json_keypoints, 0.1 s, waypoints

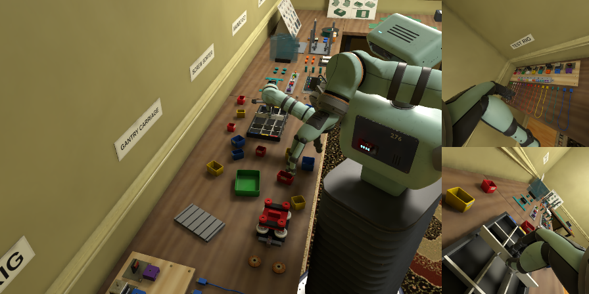R -183 -685 58, -1 0 -100, -86 -51 1, 0, tips 13 33 104, 20 45 105, 5 44 105. L 468 -10 514, 0 1 -100, -100 0 0, 81, tips 13 10 103, 18 -89 104, 3 -90 105. Base. Camera 974 327 985, -51 -63 -59, -76 65 -4
{"right": {"points": [-181.6, -684.7, 178.4, -174.0, -679.8, 58.3, -191.2, -690.0, 58.5], "thumb": [12.5, 33.5, 104.3], "index": [20.2, 44.8, 105.0], "middle": [4.7, 44.1, 105.3]}, "left": {"points": [468.3, -10.3, 633.9, 417.7, -9.7, 514.0, 518.3, -9.5, 513.7], "thumb": [12.7, 10.3, 103.3], "index": [17.8, -89.0, 104.3], "middle": [3.4, -89.5, 105.2]}, "base": [0.0, 0.0, 0.000]}

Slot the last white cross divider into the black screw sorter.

{"right": {"points": [-178.4, -682.0, 170.5, -175.8, -677.7, 50.2, -192.6, -688.5, 51.1], "thumb": [12.8, 44.4, 100.3], "index": [19.2, 40.6, 103.4], "middle": [4.7, 39.3, 103.3]}, "left": {"points": [469.0, -9.7, 633.6, 418.4, -9.5, 513.7, 519.0, -9.4, 513.5]}, "base": [-0.3, -0.2, 0.000]}
